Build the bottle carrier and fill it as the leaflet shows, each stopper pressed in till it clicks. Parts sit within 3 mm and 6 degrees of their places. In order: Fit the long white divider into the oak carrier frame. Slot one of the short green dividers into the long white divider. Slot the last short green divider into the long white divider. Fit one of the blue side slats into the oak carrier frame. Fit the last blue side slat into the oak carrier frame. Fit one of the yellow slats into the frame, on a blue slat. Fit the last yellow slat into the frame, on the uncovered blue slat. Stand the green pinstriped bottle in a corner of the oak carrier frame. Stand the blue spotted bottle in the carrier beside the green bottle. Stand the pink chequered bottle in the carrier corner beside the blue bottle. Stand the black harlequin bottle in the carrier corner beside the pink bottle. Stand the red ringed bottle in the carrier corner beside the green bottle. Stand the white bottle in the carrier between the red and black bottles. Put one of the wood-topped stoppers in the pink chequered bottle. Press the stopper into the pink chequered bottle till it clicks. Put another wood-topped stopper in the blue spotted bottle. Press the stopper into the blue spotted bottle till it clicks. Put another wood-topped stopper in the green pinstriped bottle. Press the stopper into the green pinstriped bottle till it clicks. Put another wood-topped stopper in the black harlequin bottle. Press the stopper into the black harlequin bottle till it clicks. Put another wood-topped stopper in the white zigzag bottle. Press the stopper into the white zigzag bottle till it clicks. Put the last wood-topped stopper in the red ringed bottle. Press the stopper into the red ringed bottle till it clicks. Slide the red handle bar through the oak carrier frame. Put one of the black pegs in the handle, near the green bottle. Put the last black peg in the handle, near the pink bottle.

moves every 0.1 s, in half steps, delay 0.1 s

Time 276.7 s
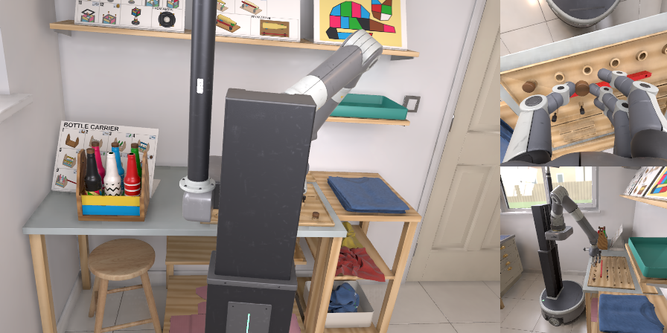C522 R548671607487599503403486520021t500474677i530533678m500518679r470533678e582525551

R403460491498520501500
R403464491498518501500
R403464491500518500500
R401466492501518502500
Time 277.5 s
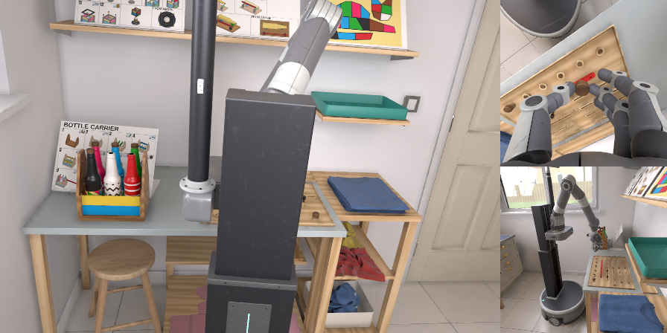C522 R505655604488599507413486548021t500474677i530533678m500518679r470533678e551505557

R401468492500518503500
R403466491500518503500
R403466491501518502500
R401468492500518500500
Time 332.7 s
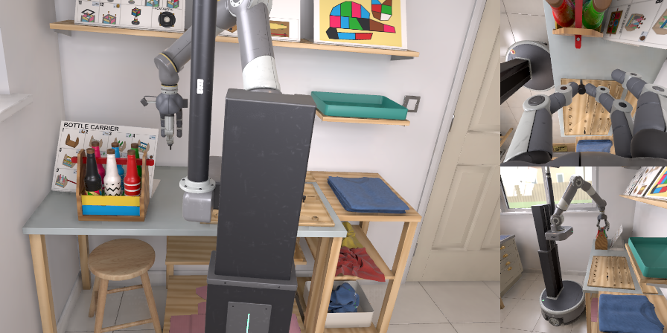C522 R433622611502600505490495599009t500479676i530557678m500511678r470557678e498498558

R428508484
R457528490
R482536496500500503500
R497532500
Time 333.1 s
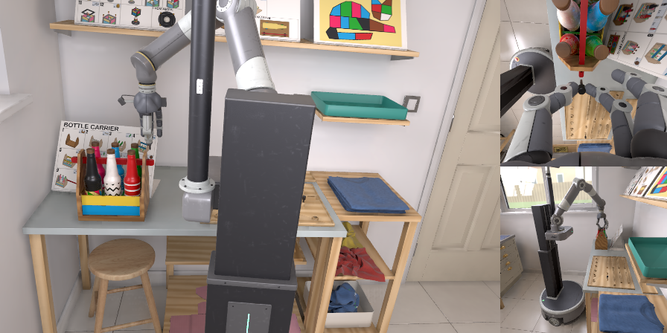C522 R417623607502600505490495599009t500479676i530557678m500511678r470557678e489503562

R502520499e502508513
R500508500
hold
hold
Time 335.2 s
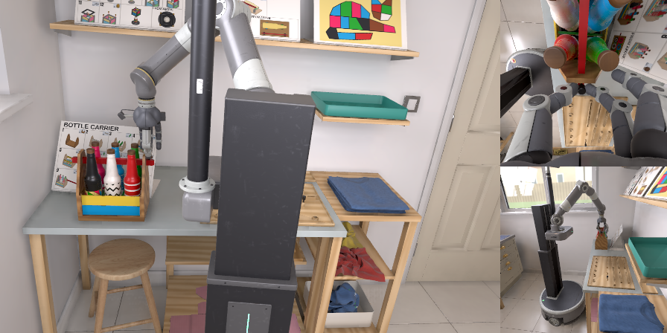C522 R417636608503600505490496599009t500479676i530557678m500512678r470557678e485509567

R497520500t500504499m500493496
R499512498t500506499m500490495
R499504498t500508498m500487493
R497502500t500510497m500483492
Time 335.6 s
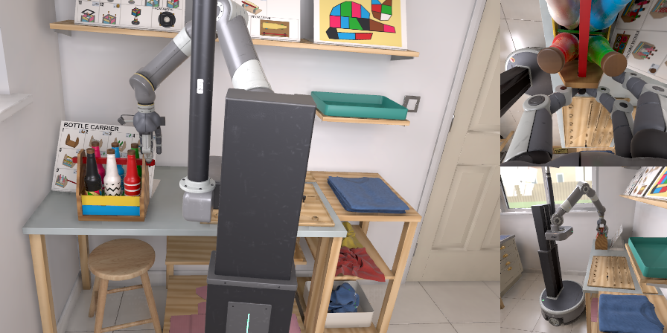C522 R417640608504600505490496599010t500479677i530557678m500512678r470557678e484511569

Rt500512496
hold
hold
Rt500484499m500508499
Rt500485498
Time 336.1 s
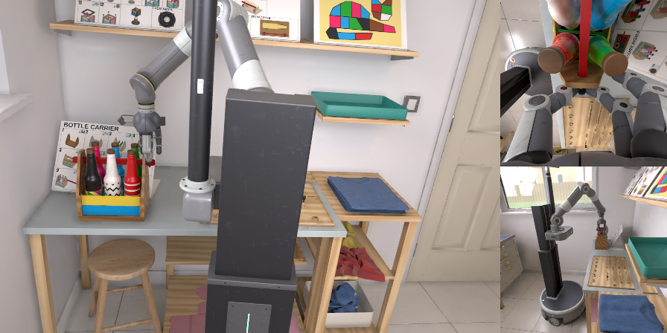C522 R417640607503600505490496599009t500479676i530557678m500512677r470557678e484511569

Rt500486498m500508499
Rt500484498m500510500
Rt500487499m500509501
Rt500492502m500506501
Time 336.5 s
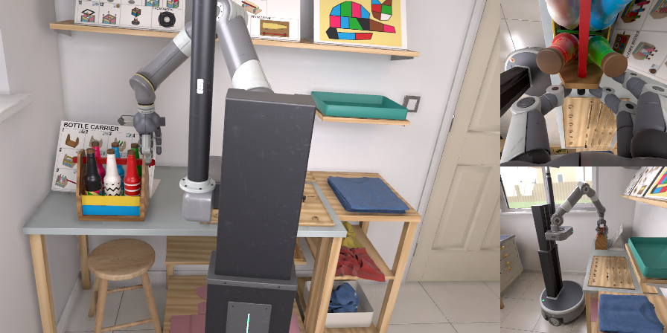C522 R417640608504600505490496599035t500463674i530557678m500522676r470557678e484511569

Rt500498503
Rt500500502
Rt500499501
R501500502t500498500
Rt500497501
Rt500497501
R500496500t500497501
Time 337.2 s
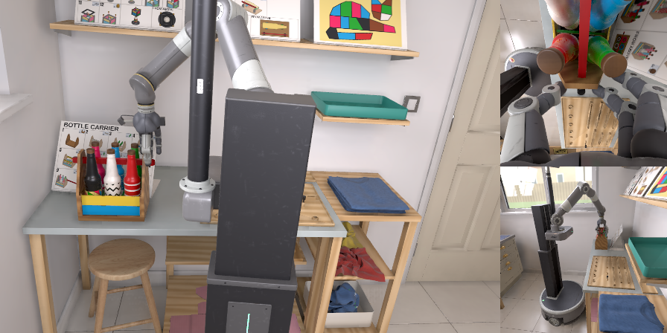C522 R417640608504600505490496599046t500456677i530557678m500526677r470557678e484511569

R500478500t500497501
R503456500
R514446502m500500501
R529450505
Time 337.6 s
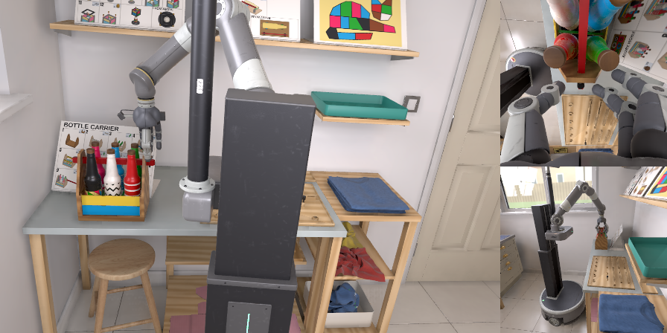C522 R417634608503600505490495599049t500453678i530557678m500526677r470557678e485508567

R561472511m500500501
R590494519
R601508521498500501500
R601516521e556484495
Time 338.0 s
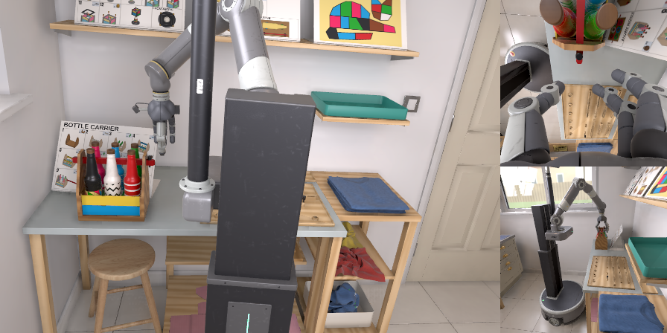C522 R432629611503600505490495599050t500453678i530557678m500526678r470557678e494502562

R600520519e552490498
R599524521500500500500
R599526521
R597526519
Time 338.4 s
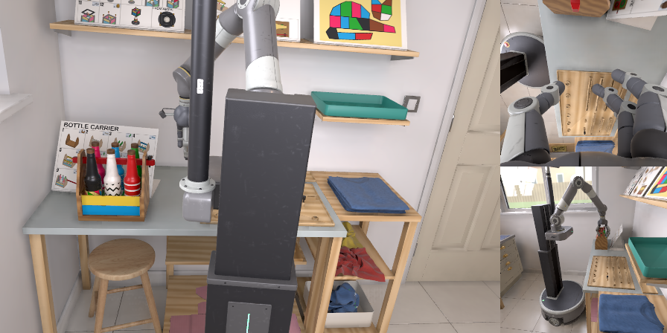C522 R455634615502600505490495599050t500453678i530557678m500526678r470557678e505499561

R597526519
R599528521501500502500
R599528521500500503500
R599528518
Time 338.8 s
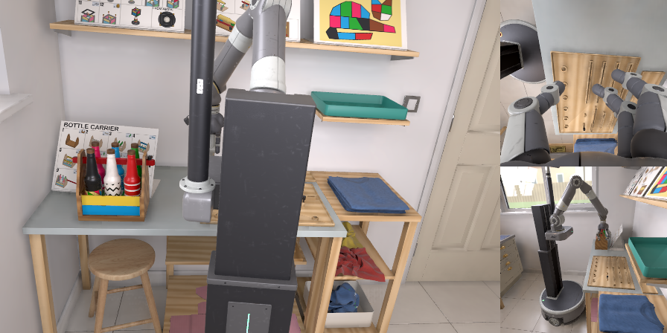C522 R476640620501600505490495599050t500453678i530557678m500526678r470557678e514499561

R597528519e548510511
R596528520
R599528521
R599528521
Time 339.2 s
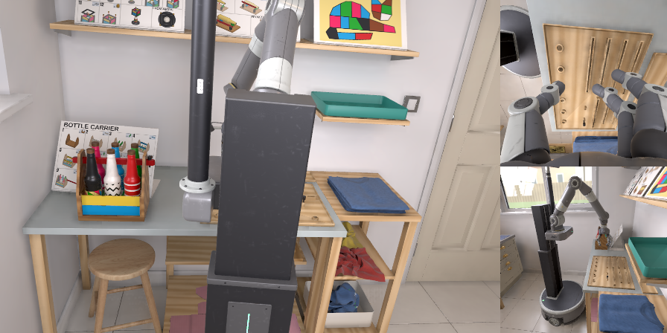C522 R498646624501600505490496599050t500453678i530557678m500526678r470557678e525501564

R597528519501500502500
R599528521
R597528519
R597528519
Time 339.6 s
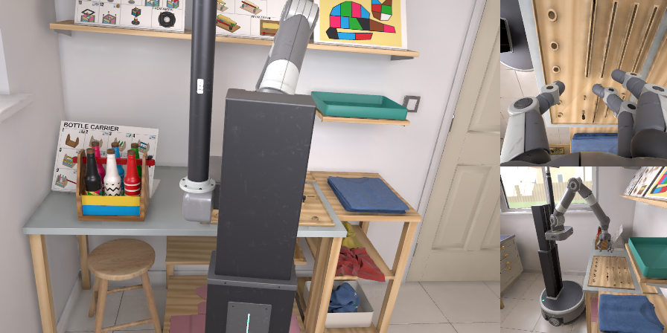C522 R520653628500600505490495599050t500453678i530557678m500526678r470557678e537505566

R597528519500502500500e560530507
R597530519
R597530519
R596532520501500502500
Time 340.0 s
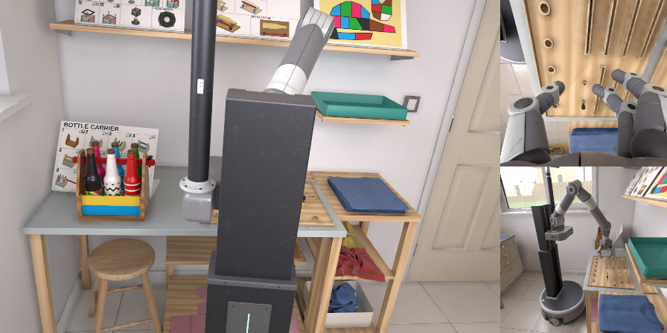C522 R542660632499600504490496599050t500453678i530557678m500526678r470557678e550512568

R595534519
R595538519
R592542518
R586548517500500500500
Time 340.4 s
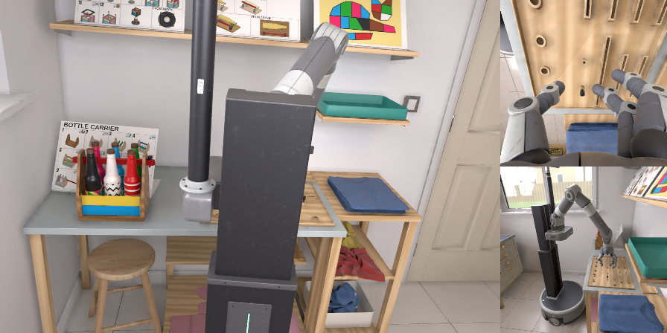C522 R563668637498600505490495599050t500453678i530557678m500526678r470557678e562522569

R565552513
R543552507
R518532504
R504510502
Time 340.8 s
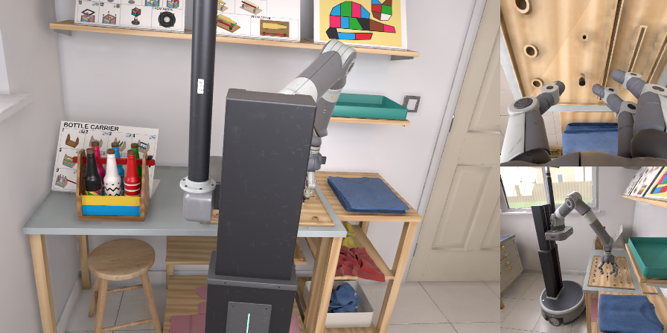C522 R576679639498600504490496599050t500453678i530557678m500526678r470557678e571534572

hold
R500500500
hold
hold
R499514498502500499500
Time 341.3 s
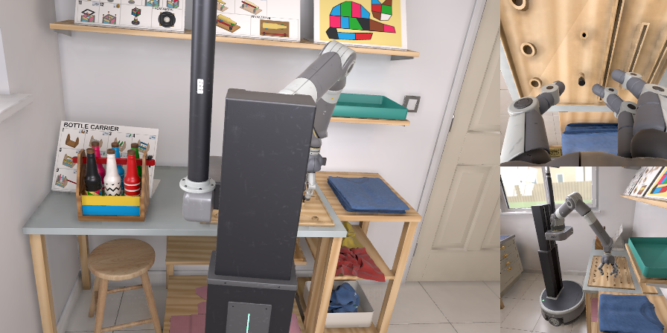C522 R576679639498600504490495599050t500453678i530557678m500526678r470557678e571535573

R499530498
R497536500502500499500
R498530501
R499518498
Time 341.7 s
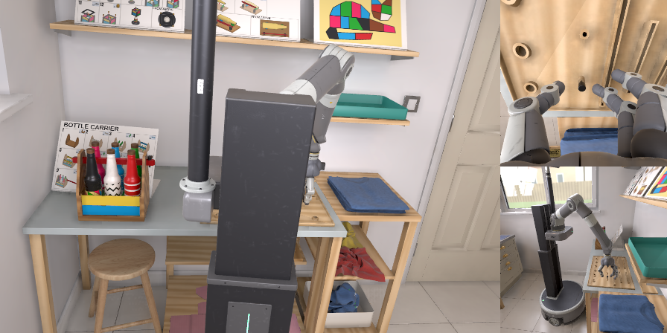C522 R576685639499600505490494599050t500453678i530557678m500526678r470557678e571538575

hold
hold
hold
Rt500523499m500490500
hold
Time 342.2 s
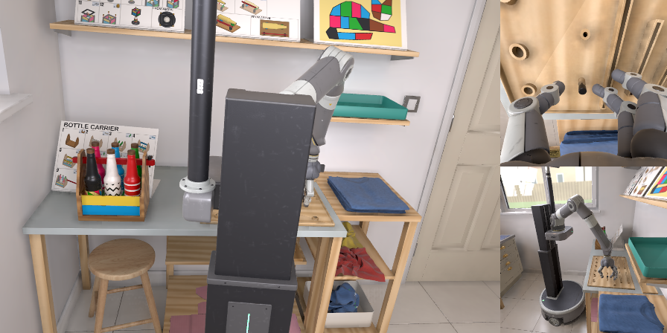C522 R576687639499600506490494599050t500453678i530557678m500526678r470557678e571539576

Rt500523498m500490500
Rt500516498m500488498
hold
hold
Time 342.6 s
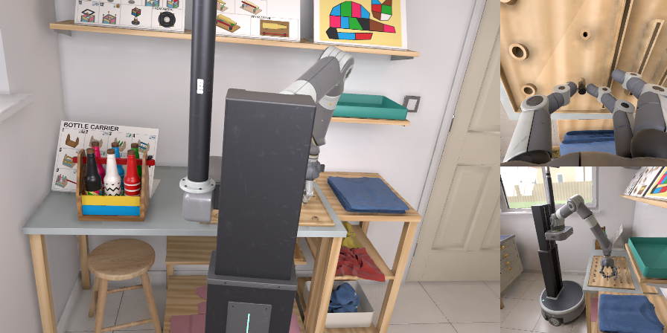C522 R576687639499600506490494599012t500477677i530557678m500513678r470557678e571539576

Rt500506499m500492498
Rt500508498m500488497
Rt500511497m500486495
Rt500512496m500485494
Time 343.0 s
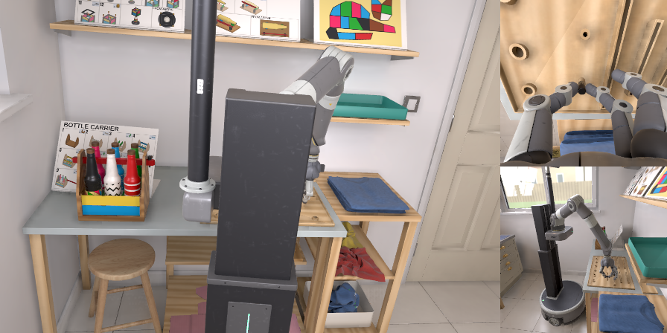C522 R576687639499600506490494599010t500479677i530557678m500512679r470557678e571539576

Rt500514495m500483492
Rt500515494
R500498500
R500490500e507496492
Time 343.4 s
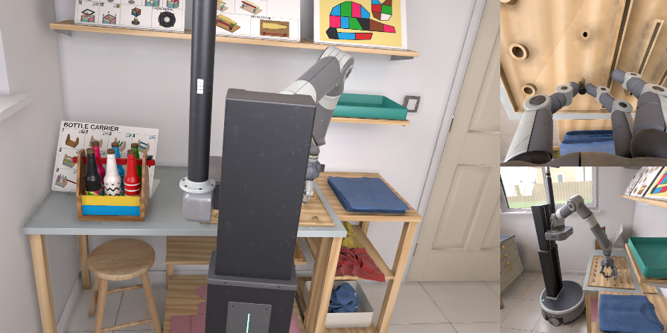C522 R576687639499600506490494599009t500480676i530557678m500513679r470557678e571539576

R500478500
R502464499
R497452500
R479442496
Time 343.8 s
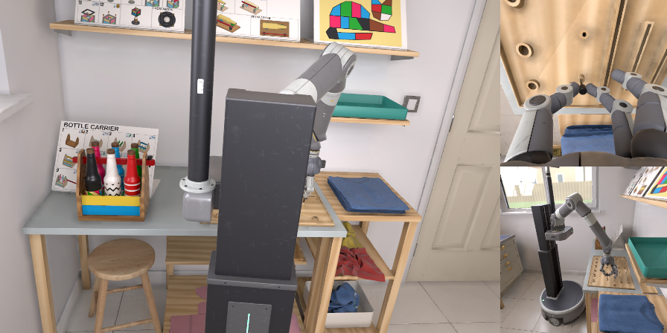C522 R576681639499600506490494599009t500481676i530557678m500513679r470557678e571536573

R458436491
R432442486
R412450484
R404458483
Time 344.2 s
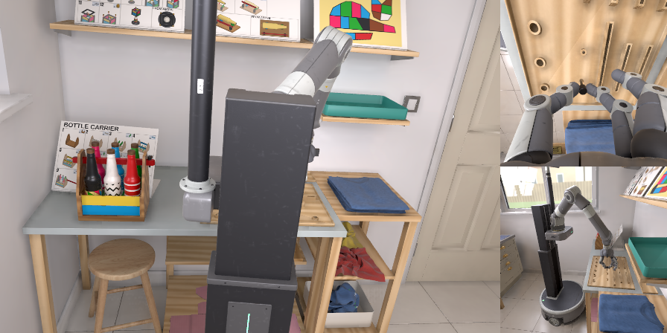C522 R565668637499600506490494599009t500481676i530557678m500513679r470557678e565524569

R403462481
R401466479497500502500
R401468479e454468492
R401468479e452470493
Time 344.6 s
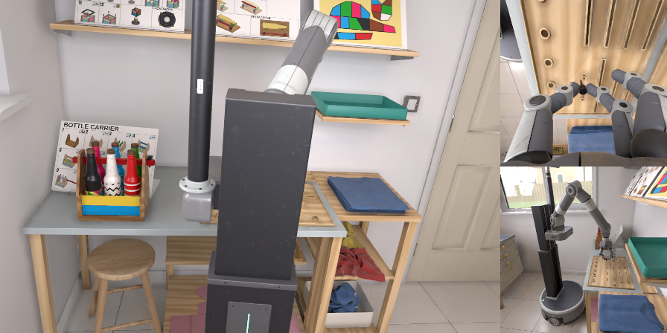C522 R543659633499600506490494599009t500481676i530557678m500513679r470557678e553514568

R400468481e450470493
R400470481e450474493
R400470481497498500500
R400470481
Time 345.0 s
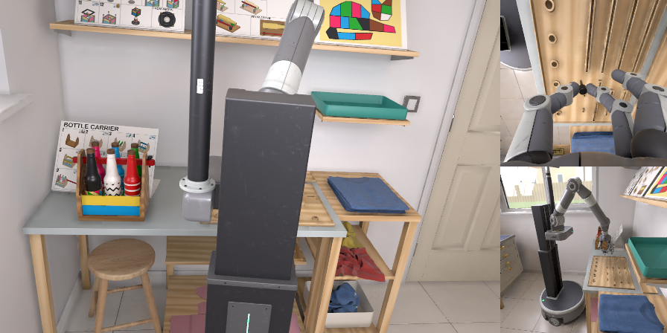C522 R520652628499600505490495599009t500481676i530557678m500513679r470557678e541507566

R400470481
R401472479
R401470479
R400470481498500501500
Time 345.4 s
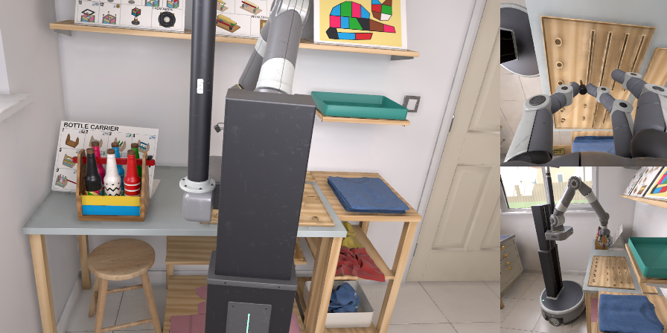C522 R498646624499600505489495599009t500481676i530557678m500513679r470557678e529502564

R400470481
R401472479e464494495
R400470481
R400470481498500501500
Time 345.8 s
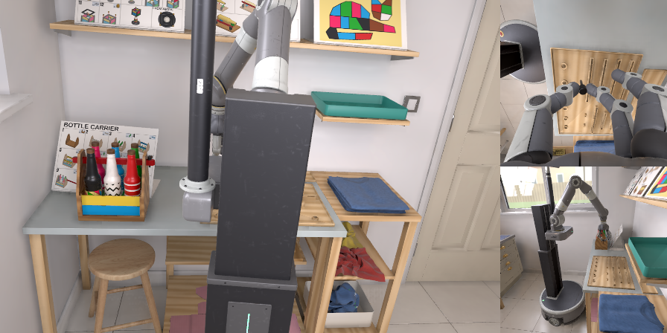C522 R476639619499600504490496599009t500481676i530557678m500513679r470557678e519499562

R399472479
R400472481
R403472481
R401472479
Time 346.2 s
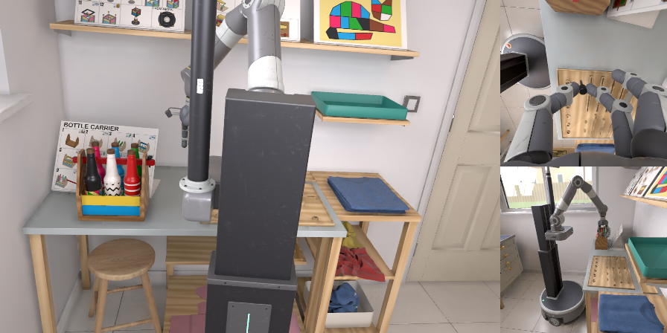C522 R453632615499600503490497599009t500481676i530557678m500513679r470557678e509499561

R400472481
R398472482
R400474481498498501500e458516511
R400476481e458520514
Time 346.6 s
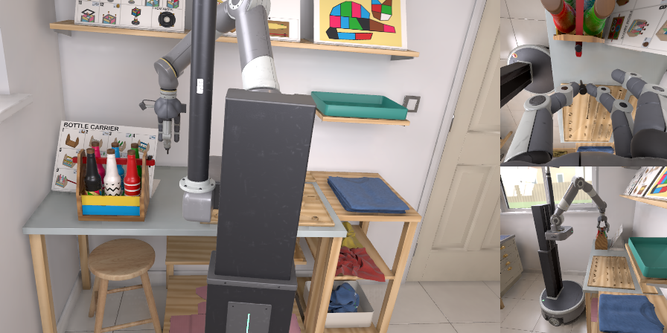C522 R431626611499600503489497599009t500481676i530557678m500513679r470557678e499500561

R398476482e451522512
R397480483501500502500
R395482484
R398486487
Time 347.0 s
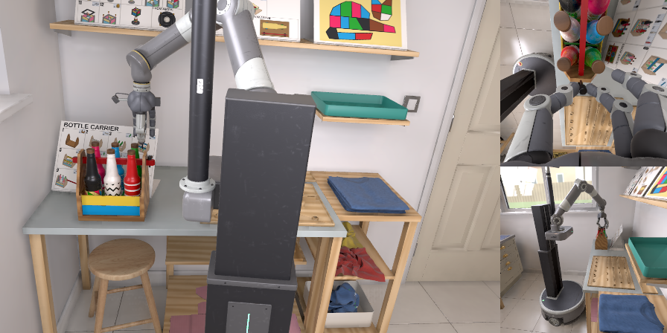C522 R407621607498600503489497599009t500481676i530557678m500513679r470557678e488505564

R398488487
R395490487501500502500
R395492487
R396496489
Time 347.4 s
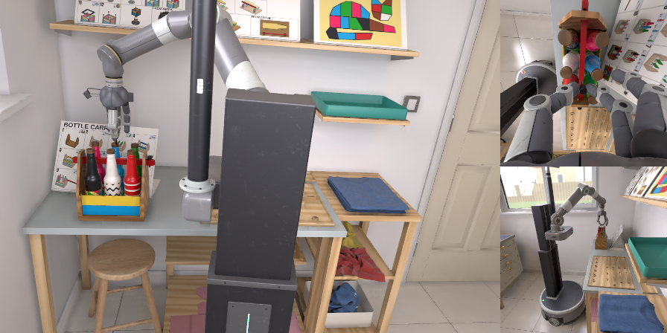C522 R384619604498600503489497599009t500481676i530557678m500513679r470557678e473514566

R396498489504500502500
R396504489
R400512488
R427526493
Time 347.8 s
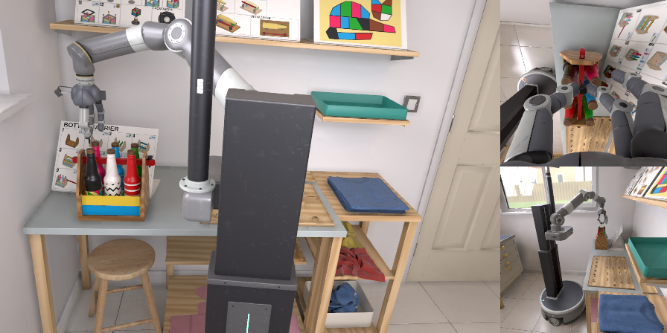C522 R361619602498600504489496599009t500481676i530557678m500513679r470557678e454528564

R456536495
R482534499e486532505
R496530501
R500520503
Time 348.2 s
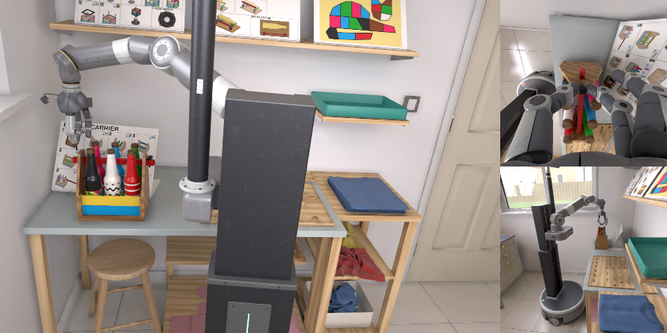C522 R352626601498600504489496599009t500481676i530557678m500513679r470557678e444541562

R500508500
hold
hold
hold
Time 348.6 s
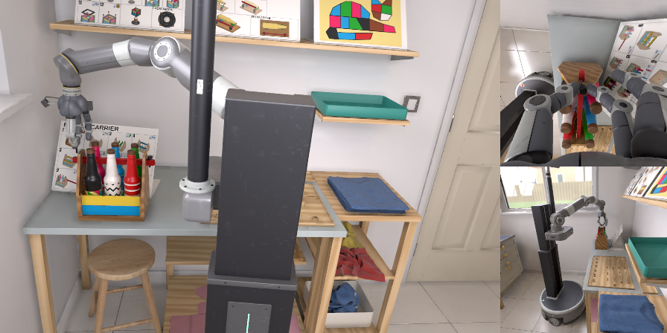C522 R352628601498600504489495599009t500481676i530557678m500513679r470557678e444542563

R497502500507502490500
R495506496514502479500
R492512493512500483500
R496516495507500492500
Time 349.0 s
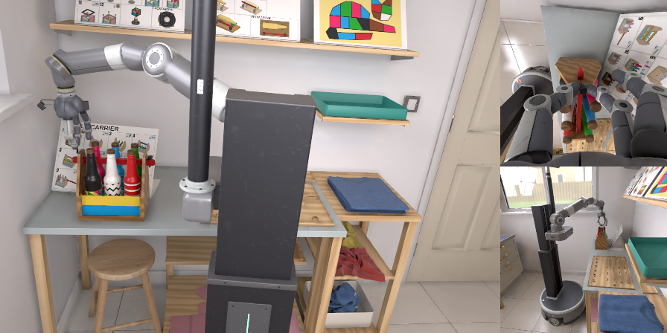C522 R351629600507599510489490599009t500481676i530557678m500513679r470557678e439546559

R504514502
R501512502502500499500
R499512498
R499510498
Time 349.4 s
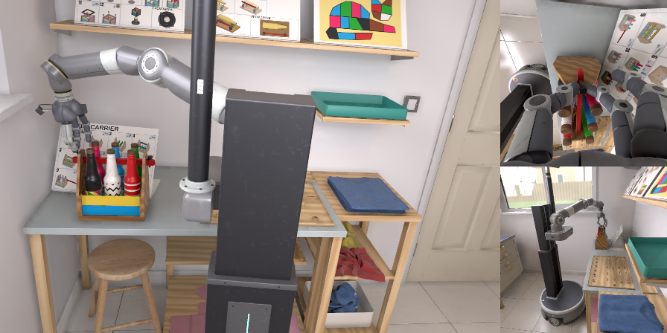C522 R351632600509599512489489599009t500481676i530557678m500513679r470557678e436549557

R501504502
R500502500
hold
hold
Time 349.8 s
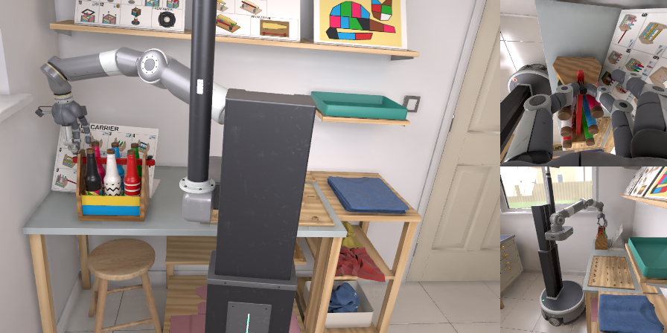C522 R351634600509599512489489599009t500481676i530557678m500513679r470557678e436550557

hold
R504504502498500511500
R507510502499500521500
R508514501498500517500
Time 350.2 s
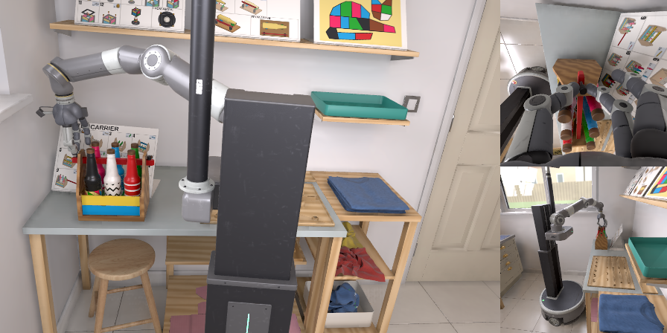C522 R351635601504599512490488599009t500481676i530557678m500513679r470557678e438547558

R503520498497500510500
R502528499t500499500m500491496
R503522500m500487494
R503510500m500485493
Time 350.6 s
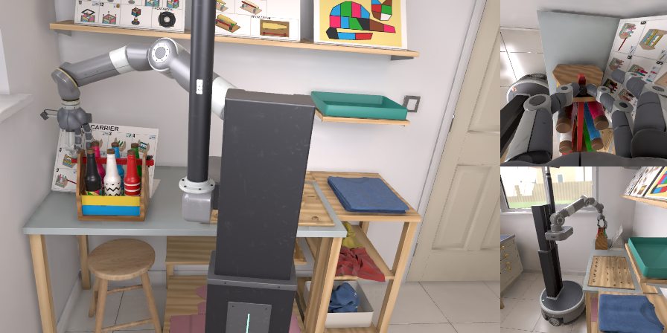C522 R351639600498599511491489599010t500480676i530557678m500513679r470557678e443542562

R503506500t500503499m500483492
Rt500507499m500484492
Rt500511498m500484492
hold
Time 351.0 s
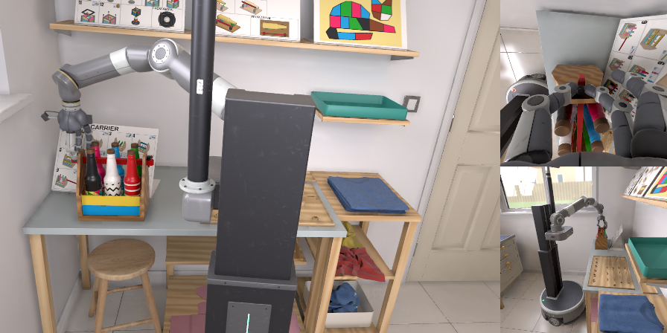C522 R351640601497599511491489599009t500477677i530557678m500510677r470557678e443543562

hold
Rt500488500m500509500
Rt500485498m500508499
Rt500487497m500508499
Rt500487497m500509499
